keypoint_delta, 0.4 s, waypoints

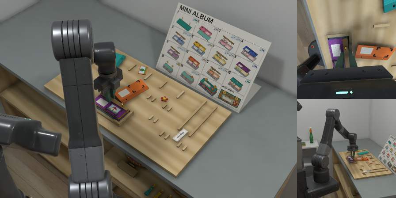R -153 1081 1004, 0 100 -1, 63 1 77, 14. Camera 1145, 0 74 68, 100 0 0

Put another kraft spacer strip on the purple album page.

R500501500491499489510499512
